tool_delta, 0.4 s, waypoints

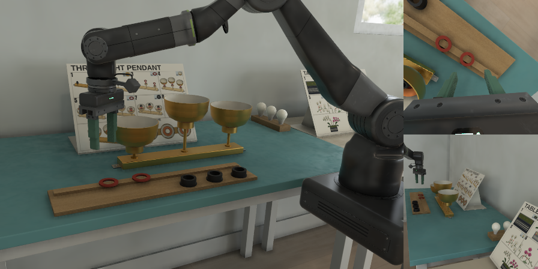R -221 283 843, 0 100 0, -38 0 -93, 55. Base. Camera 416, 2 29 96, 100 -6 0

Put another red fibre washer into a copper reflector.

R500503501500500500500 B505489499
